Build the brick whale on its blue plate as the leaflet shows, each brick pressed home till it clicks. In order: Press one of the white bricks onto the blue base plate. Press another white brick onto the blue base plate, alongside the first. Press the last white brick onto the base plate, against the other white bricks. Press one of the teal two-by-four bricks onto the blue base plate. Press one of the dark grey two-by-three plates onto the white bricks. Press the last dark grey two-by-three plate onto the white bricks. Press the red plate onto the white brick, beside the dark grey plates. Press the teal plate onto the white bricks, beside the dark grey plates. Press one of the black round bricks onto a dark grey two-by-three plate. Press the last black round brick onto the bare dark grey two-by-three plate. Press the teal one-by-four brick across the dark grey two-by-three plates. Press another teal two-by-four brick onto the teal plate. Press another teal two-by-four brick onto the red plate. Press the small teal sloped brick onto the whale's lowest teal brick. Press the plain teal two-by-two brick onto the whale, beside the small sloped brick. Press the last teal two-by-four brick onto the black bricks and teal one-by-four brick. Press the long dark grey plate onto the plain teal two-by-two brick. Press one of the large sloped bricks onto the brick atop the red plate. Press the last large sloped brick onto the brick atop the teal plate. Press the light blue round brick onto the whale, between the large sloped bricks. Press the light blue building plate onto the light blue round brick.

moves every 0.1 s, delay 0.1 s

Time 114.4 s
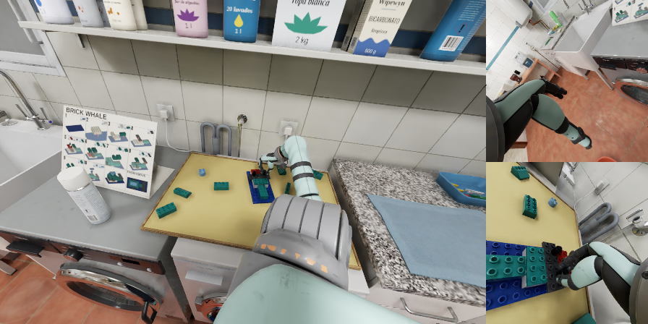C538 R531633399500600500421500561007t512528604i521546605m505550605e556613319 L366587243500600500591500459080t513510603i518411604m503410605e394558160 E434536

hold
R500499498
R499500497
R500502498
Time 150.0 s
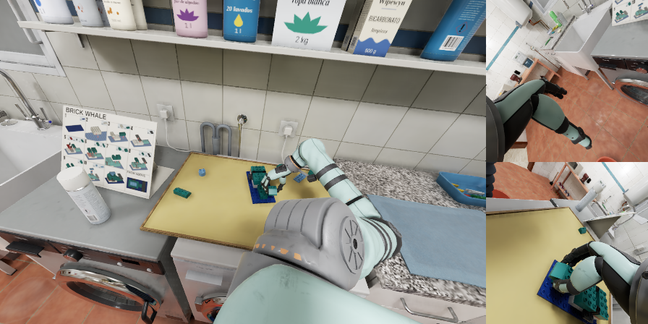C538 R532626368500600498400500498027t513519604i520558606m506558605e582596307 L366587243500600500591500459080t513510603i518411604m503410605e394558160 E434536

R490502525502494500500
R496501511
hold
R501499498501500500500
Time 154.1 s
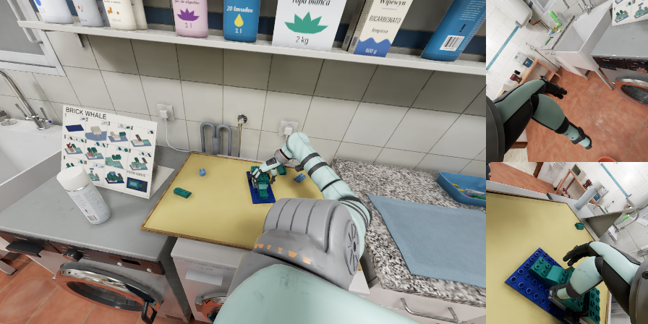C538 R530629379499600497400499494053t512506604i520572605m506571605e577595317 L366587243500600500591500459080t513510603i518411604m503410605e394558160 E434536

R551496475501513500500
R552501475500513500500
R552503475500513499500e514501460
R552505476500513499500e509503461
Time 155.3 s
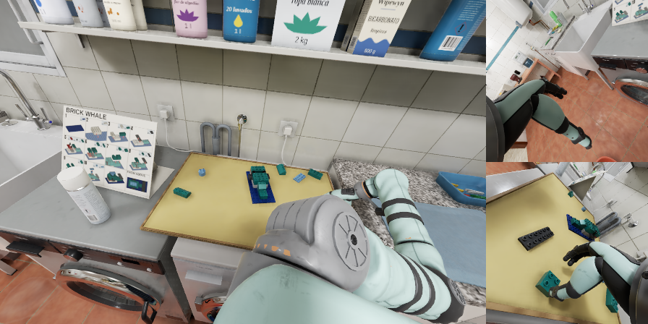C538 R591634351499600500412499547053t512506604i520572605m506572605e589595276 L366587243500600500591500459080t513510603i518411604m503410605e393558160 E434536

hold
hold
hold
hold
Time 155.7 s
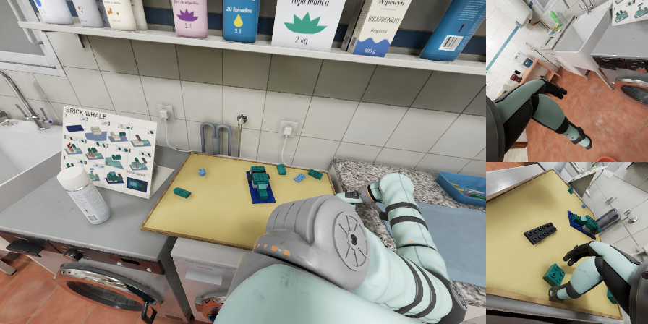C538 R593636350500600500413500548053t512506604i520572605m506572605e589596275 L366587243500600500591500459080t513510603i518411604m503410605e393558160 E434536

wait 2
R499498500
hold
R500498499
hold
R500500499t500504500i500497500m500497500
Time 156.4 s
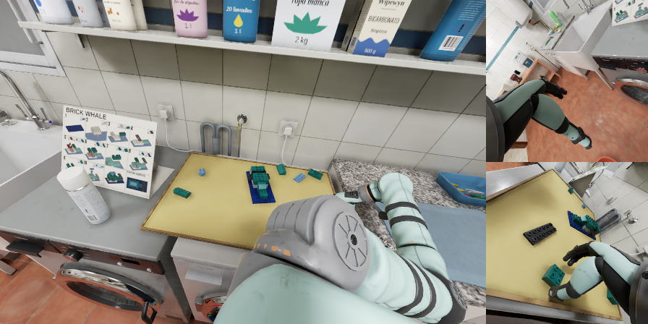C538 R593636350500600500412500548053t512506604i520572605m506572605e589596275 L366587243500600500591500459080t513510603i518411604m503410605e393558160 E434536

R500507499t500506500i500495500m500495500
R500513499i500495500
R500512499500500499500t500505500i500495500m500495500
R500508500t500504500i500495500m500495500
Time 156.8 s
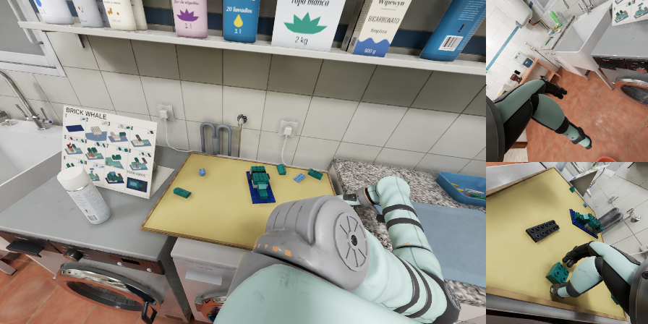C538 R593640350500600500412500548044t512511604i520568605m506567605e588597275 L366587243500600500591500459080t513510603i518411604m503410605e393558160 E434536

R500503499t500504500i500495500m500495500
R500500499t500504500i500495500m500495500
Rt500504500i500495500m500495500
Rt500504500i500495500m500495500
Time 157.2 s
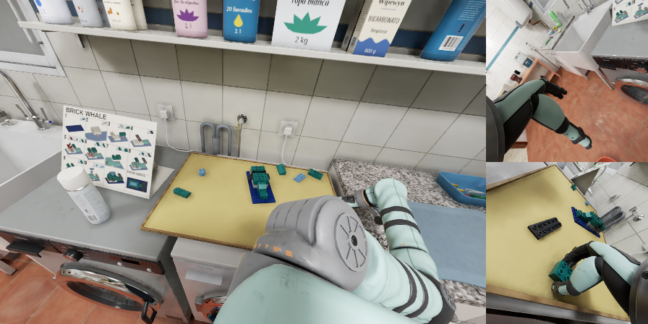C538 R593642350501600500412501548033t512515604i520562605m506561605e587599275 L366587243500600500591500459080t513510603i518411604m503410605e393558160 E434536

Rt500504500i500495500m500495500
R499496499t500499500i500495500m499500500
R497486500500499500500t501505499i500498499m500499499
R492476502500498500500t501511498i499497499m500497499
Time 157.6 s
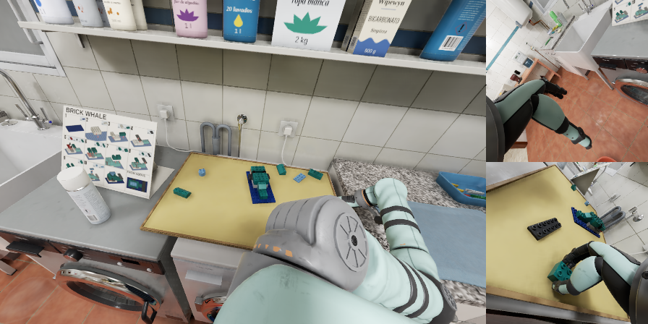C538 R593640350501600500412501548030t512516605i520557606m505558605e587598275 L366587243500600500591500459080t513510603i518411604m503410605e393558160 E434536

R474474508500493500500t502516496i499495498m500494498e505492507
R455478515500487501500t501514497e502497516
R446482518500485501500i499493498m500493498e501498522
R443485518500484500500e500498527
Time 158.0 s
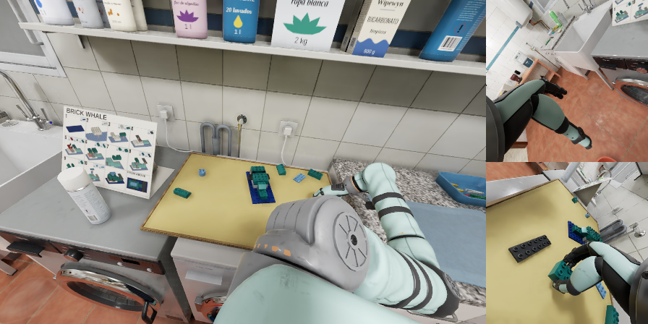C538 R579631355501600500407501536027t513519604i520558605m505558605e589595278 L366587243500600500591500459080t513510603i518411604m503410605e393558160 E434536

R443486518500484500500e499497532
R444486518500484501500e496497536
R444488518500484501500e492499540
R443492518500484501500e487501542
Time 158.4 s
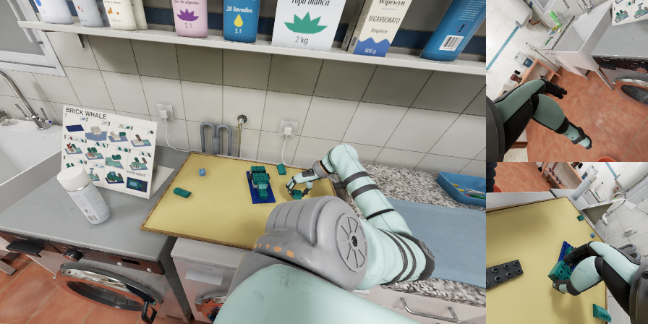C538 R554625363501600500401501512027t513519604i520558605m506558605e589594291 L366587243500600500591500459080t513510603i518411604m503410605e393559160 E434536

R447497517500486501500
R453500515500487501500
R466504510501491501500
R480506506501494501500
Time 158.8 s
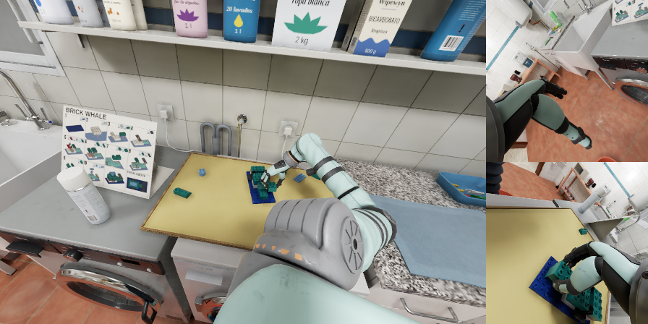C538 R532625371501600499400501491027t513519604i520558605m506558605e583594309 L366587243500600500591500459080t513510603i518411604m503410605e394558160 E434536

R492504502
hold
hold
hold
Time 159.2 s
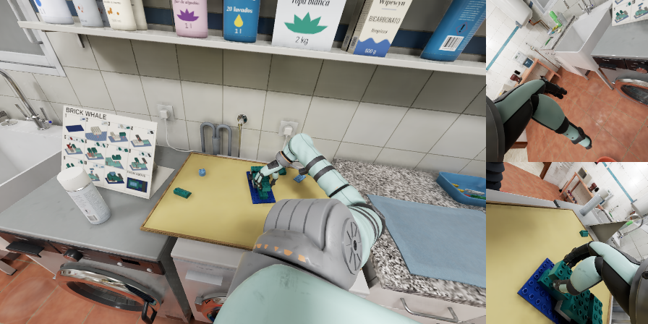C538 R528627372500600500401500487027t513519604i520558605m506558605e579596313 L366587243500600500591500459080t513510603i518411604m503410605e394558160 E434536

hold
hold
R501498498
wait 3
R500502498502499500500
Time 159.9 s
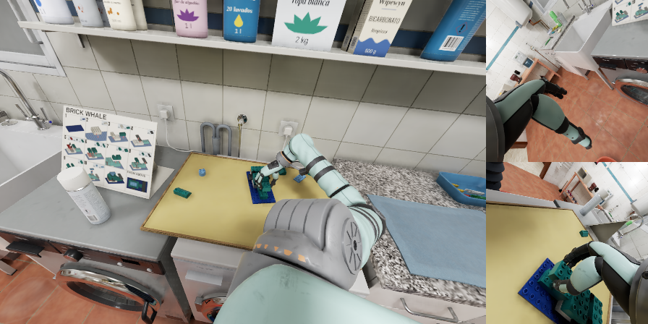C538 R528627372500600500401500487027t513519604i520558605m506558605e579596312 L366587243500600500591500459080t513510603i518411604m503410605e394558160 E434536

R500505498503498500500
R500508499
R500511499
R500510500e493511498
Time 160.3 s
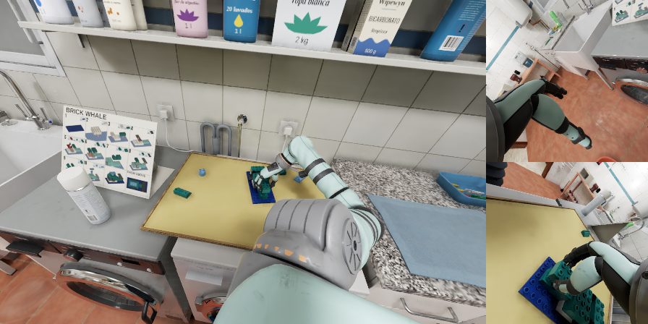C538 R528630372500600503401500486027t513519604i520558605m506558605e579598311 L366587243500600500591500459080t513510603i518411604m503410605e394558160 E434536

R501507501501500500500e494509499
R501505501
R500503500
R499501499
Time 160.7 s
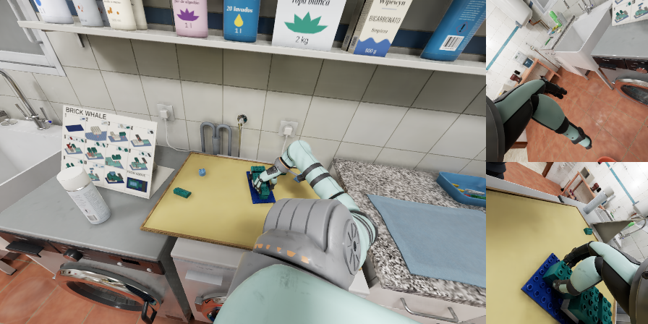C538 R528634372500600503401500486027t513519604i520558605m506558605e577601311 L366587243500600500591500459080t513510603i518411604m503410605e394558160 E434536

R499500498
R499500499
hold
hold
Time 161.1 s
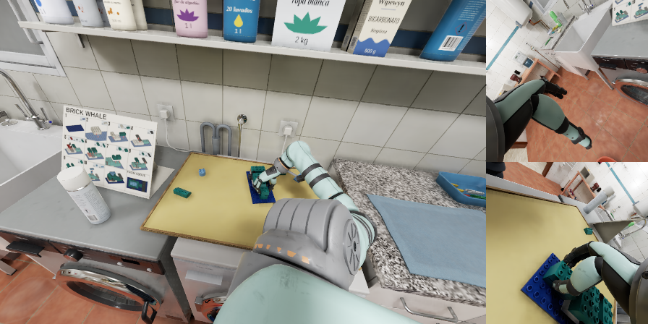C538 R528634373500600503401501486027t513518604i520557605m506557605e576601311 L366587243500600500591500459080t513510603i518411604m503410605e393558160 E434536

R499500500
R499500501500501500500
hold
Rt500514497i500494499m499493498
R500500499
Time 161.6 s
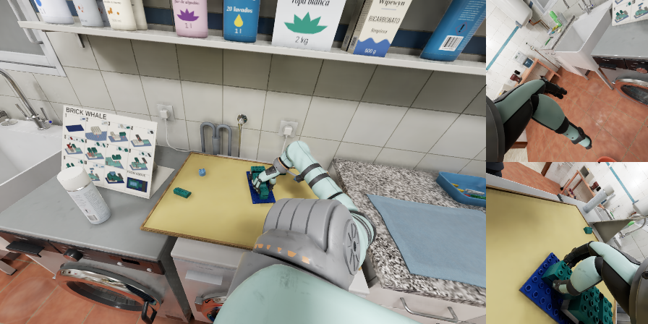C538 R527635373500600503401501487027t513518604i520558605m505557605e576601311 L366587243500600500591500459080t513510603i518411604m503410605e394558160 E434536

hold
Rt501517496i499493499m499492497
R500502500t502526492i499489497m499488495
R500505500t503529490i498487496m500486494
R500507499t503530489i498487496
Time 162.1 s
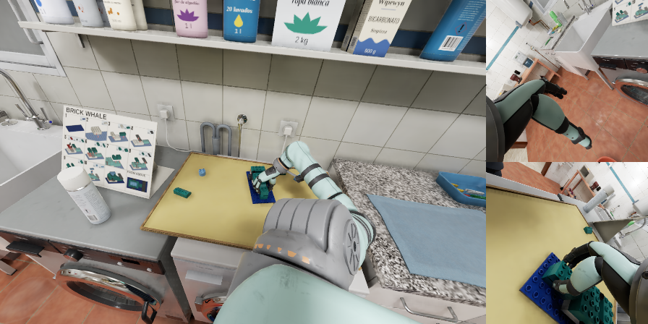C538 R527635373500600503401501487026t513518604i520557605m505557605e576602311 L366587243500600500591500459080t513510603i518411604m503410605e393558160 E434536

R500507499
R500507500t503530490
Ri498486496m499488496
hold
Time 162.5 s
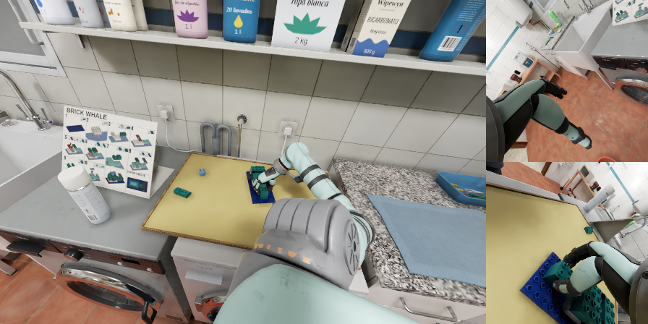C538 R527636373500600504401501487025t512518604i520556605m506556604e575602312 L366587243500600500591500459080t513510603i518411604m503410605e393558161 E434536

hold
R500503500t501516496i499493498m500494498
R500500500t500501500i501500500m501500500
R500500500t500499500i500501500m500501500
Rt500499500i500502500m500502500
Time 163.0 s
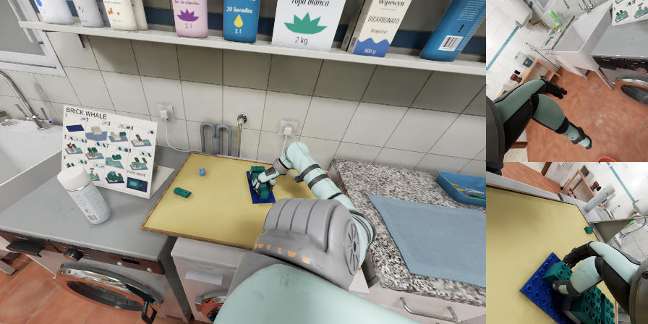C538 R527636373500600503401501487028t513516604i520557605m506557604e576602311 L366587243500600500591500459080t513510603i518411604m503410605e394558160 E434536

R501499499t500499500i500502500m500502500
Rt500498500i500503500m500503500
Rt500493499i500509500m500509500
R500496499t500491500i500512501m500512501
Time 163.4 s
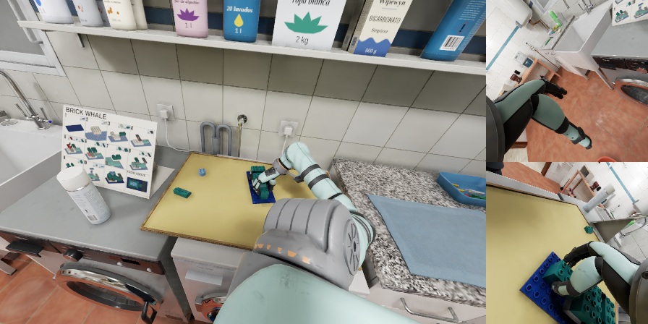C538 R527636373500600503401501487033t513514604i520560605m506560604e576602311 L366587243500600500591500459080t513510603i518411604m503410605e394558160 E434536

R500484499t500493500i500510500m500511501
R503473500500502500500i500506500
R515474506500514500500e510489497
R527480513500526501500e509496490
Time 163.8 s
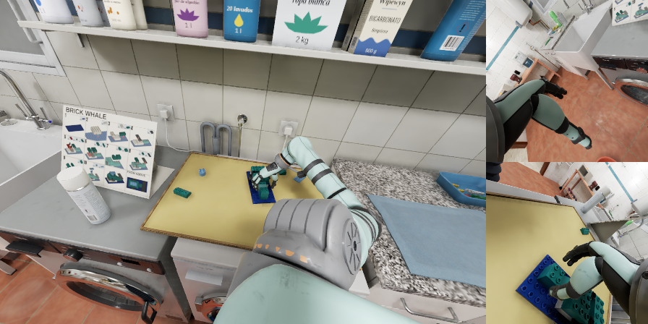C538 R529629373501600503400501491052t512506604i520571605m506572605e578598312 L366587243500600500591500459080t513510603i518411604m503410605e394558160 E434536

R534489517500531501500e507500487
R535496518500533500500e505503487
R535499518500534500500e503504488
R535500518500534500500e502504489
